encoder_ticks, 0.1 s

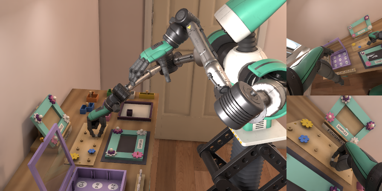R joints 66 43 -75 94 33 -64 65, 593 -172 821, 3 1 -100, 99 -11 3, 1, tips 15 35 124, 16 58 125, 7 44 71, -10 40 62, -21 39 57. L joints 110 49 -63 122 81 -105 68, 418 125 1188, 0 0 -100, -100 0 0, 96, tips 15 12 123, 21 -106 124, 4 -106 125, -13 -107 122, -28 -104 102. Torso joints 251. Camera 616 1190 1617, -15 -90 -41, -99 15 2
2796,2543,1192,3112,2427,1325,2784,1,15,35,124,16,58,125,7,44,71,-10,40,62,-21,39,57,3296,2606,1331,3437,2969,854,2824,96,15,12,123,21,-106,124,4,-106,125,-13,-107,122,-28,-104,102,251

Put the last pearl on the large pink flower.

2798,2544,1194,3116,2429,1320,2782,0,16,49,120,18,46,121,6,44,68,-10,40,60,-20,39,55,3296,2606,1331,3436,2969,854,2824,96,15,12,123,21,-106,124,4,-106,125,-13,-107,122,-28,-104,102,251
